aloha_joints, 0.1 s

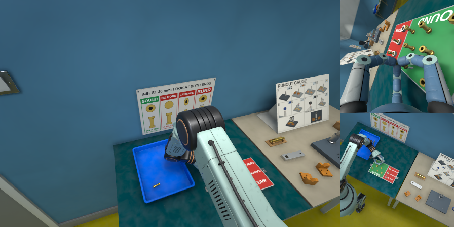R joints -3 58 90 -59 84 -21, 404 -192 53, -39 -87 -31, 11 28 -95, 5, tips 0 -11 132, 9 5 132, -9 5 132. Torso joints 271. Base. Camera 55 184 732, 74 -24 -63, -31 -95 0
[-0.046, 1.012, 1.578, -1.028, 1.466, -0.374, 0.03, 0.000, -0.011, 0.132, 0.009, 0.005, 0.132, -0.009, 0.005, 0.132, 0.271, 0.000, 0.000, 0.000]

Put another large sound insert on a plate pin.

[-0.046, 1.023, 1.570, -1.029, 1.464, -0.372, 0.00, 0.000, -0.006, 0.128, 0.003, 0.000, 0.127, -0.002, 0.001, 0.127, 0.271, 0.000, 0.000, 0.000]
